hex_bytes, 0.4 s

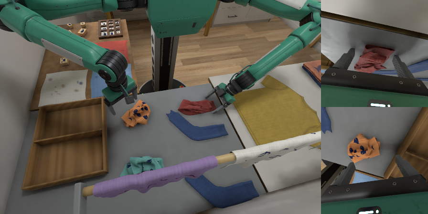R -135 527 336, -1 100 0, -72 0 -69, 101. L 304 703 458, -56 82 -14, 24 0 -97, 95. Base. Camera 719, 2 85 52, 100 -3 0

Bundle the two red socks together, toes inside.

80080080080080080015B7BC7FC8388008008003D9800800800
